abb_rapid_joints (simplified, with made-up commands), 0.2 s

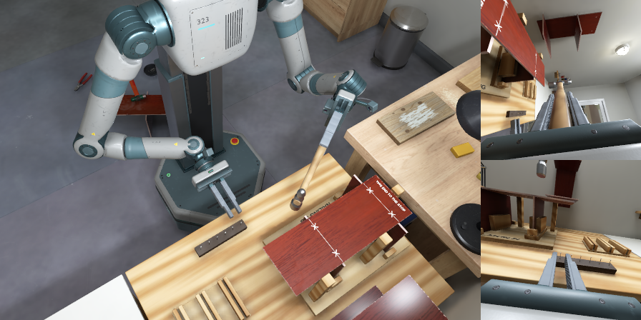R joints -7 33 -52 122 -64 -58 -97, 482 -170 845, 98 1 -19, 1 -100 0, 20. L joints 7 15 0 130 -104 62 -122, 541 80 1106, 51 -86 -2, 4 0 100, 32. Torso joints 784. Base. Camera 897 -455 1987, -43 31 -85, 54 84 3
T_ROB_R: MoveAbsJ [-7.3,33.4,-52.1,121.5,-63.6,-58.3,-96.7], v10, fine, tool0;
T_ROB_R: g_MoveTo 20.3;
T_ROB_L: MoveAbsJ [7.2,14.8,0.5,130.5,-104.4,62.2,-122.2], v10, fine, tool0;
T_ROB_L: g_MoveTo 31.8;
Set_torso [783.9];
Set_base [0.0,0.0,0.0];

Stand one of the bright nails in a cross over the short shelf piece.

T_ROB_R: MoveAbsJ [-7.1,33.4,-52.1,121.3,-63.4,-58.2,-96.9], v10, fine, tool0;
T_ROB_L: MoveAbsJ [6.8,14.4,0.7,130.2,-103.4,61.3,-123.5], v10, fine, tool0;
T_ROB_L: g_MoveTo 21.7;
